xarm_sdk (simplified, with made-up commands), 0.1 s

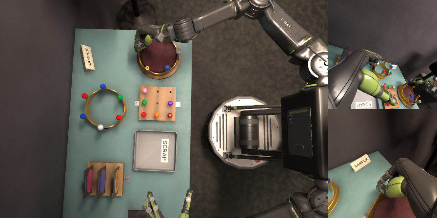R 677 -330 131, 49 43 -76, 67 -74 0, 0, tips 16 42 124, 17 52 126, 7 43 71, -10 40 63, -21 39 57. L 549 192 324, 7 -95 -29, -100 -7 -1, 96, tips 15 12 123, 21 -106 124, 4 -106 125, -13 -107 122, -28 -104 102. Camera 568 6 1053, 0 -10 -100, -100 -1 0
right.set_servo_cartesian([677.3, -330.4, 130.9, 179.7, -40.7, 42.2])
right.set_gripper_position(0)
right.move_thumb(15.6, 41.6, 124.4)
right.move_index(17.0, 52.0, 125.8)
right.move_middle(6.6, 43.4, 71.3)
right.move_ring(-9.9, 40.1, 63.4)
right.move_little(-20.8, 39.0, 56.8)
left.set_servo_cartesian([548.6, 191.9, 324.3, -177.9, -72.8, -87.9])
left.set_gripper_position(850)
left.move_thumb(15.0, 12.0, 123.1)
left.move_index(21.1, -105.6, 124.2)
left.move_middle(3.9, -106.2, 125.3)
left.move_ring(-12.6, -106.9, 121.5)
left.move_little(-28.2, -104.4, 102.2)

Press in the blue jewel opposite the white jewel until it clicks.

right.set_servo_cartesian([676.5, -330.2, 115.2, 179.9, -40.2, 42.0])
right.move_thumb(16.7, 55.1, 119.4)
right.move_index(19.1, 37.5, 120.3)
right.move_middle(6.6, 43.4, 68.3)
right.move_ring(-10.0, 40.1, 61.4)
right.move_little(-20.4, 39.3, 55.3)
left.set_servo_cartesian([548.3, 192.3, 324.3, -178.3, -72.8, -87.5])
